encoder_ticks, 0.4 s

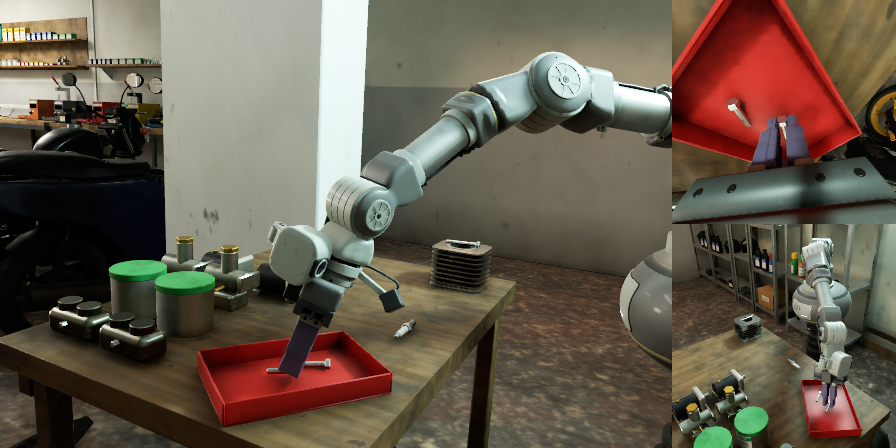R joints -38 76 23 52 -35 36 42, 530 544 30, 26 26 -93, -41 90 14, 13. Torso joints 120. Camera 155 1111 356, 48 -86 -20, -87 -49 4
1612,2908,2305,2635,1648,2459,2531,13,120

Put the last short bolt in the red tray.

1609,2918,2301,2629,1648,2451,2537,31,120
